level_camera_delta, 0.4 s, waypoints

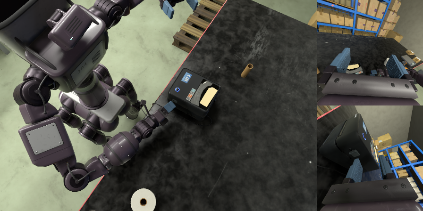R 61 990 395, 74 3 68, 17 -98 -14, 46. L 89 596 621, 50 7 -86, -85 -12 -51, 94. Camera 1140, 0 93 38, 100 0 0

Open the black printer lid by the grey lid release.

R507550527485484480500 L500500500
